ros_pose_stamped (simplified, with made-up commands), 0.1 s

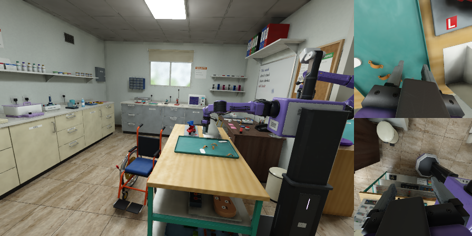R 360 -200 461, 0 0 -100, -94 -35 0, 94. L 376 594 97, 0 1 -100, 90 -43 0, 49. Base. Camera -1011 729 523, 97 10 -22, 12 -99 5
right_pose: {position: {x: 0.3599, y: -0.2001, z: 0.4609}, orientation: {x: -0.820, y: 0.572, z: 0.000, w: 0.001}}
right_gripper: {position: 0.0940}
left_pose: {position: {x: 0.3763, y: 0.5937, z: 0.0969}, orientation: {x: -0.846, y: -0.533, z: -0.003, w: 0.002}}
left_gripper: {position: 0.0489}
base: {forward: 0.0000, left: 0.0000, turn_left: 0.000}

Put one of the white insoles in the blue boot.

right_pose: {position: {x: 0.3602, y: -0.1999, z: 0.4608}, orientation: {x: -0.820, y: 0.572, z: 0.000, w: 0.001}}
left_pose: {position: {x: 0.3776, y: 0.5141, z: 0.0773}, orientation: {x: -0.723, y: -0.691, z: 0.000, w: -0.003}}
base: {forward: -0.0002, left: 0.0000, turn_left: -0.001}
